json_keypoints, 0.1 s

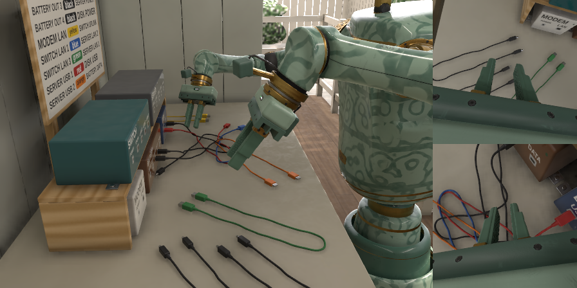R 584 -164 898, 22 56 -80, 93 -36 1, 19. L 476 404 1041, 57 1 -82, 1 -100 -1, 30. Base. Camera 508 1023 1324, 0 -92 -39, -100 1 -2
{"right": {"points": [556.9, -231.1, 994.0, 565.6, -157.3, 897.8, 601.7, -171.3, 898.1]}, "left": {"points": [407.1, 402.9, 1139.9, 475.7, 378.9, 1041.2, 475.5, 429.1, 1041.6]}, "base": [0.0, 0.0, 0.000]}

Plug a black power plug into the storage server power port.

{"right": {"points": [557.3, -230.9, 982.5, 566.4, -157.0, 886.4, 602.4, -171.3, 886.5]}}
